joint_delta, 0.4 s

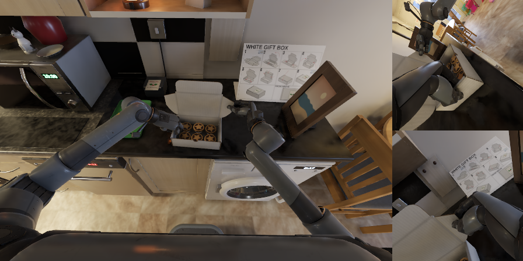R joints -2 35 -25 117 -14 -28 124, 591 -145 160, 57 77 -28, 80 -60 0, 0, tips 17 39 123, 24 52 123, 6 53 125, -14 43 57. L joints 24 49 -34 113 75 -60 -57, 533 109 51, 31 -7 -95, 7 100 -6, 3, tips 16 -36 123, 24 -55 125, 6 -56 124, -14 -42 56. Torso joints 756. Base. Head 1 52. Camera 121 0 590, 61 1 -79, 1 -100 0

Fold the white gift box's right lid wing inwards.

R457294478488214352571500t506529486i499487494m500482490r500500500 L500492491481501502489497t505469485i498518492m500513493r500500500
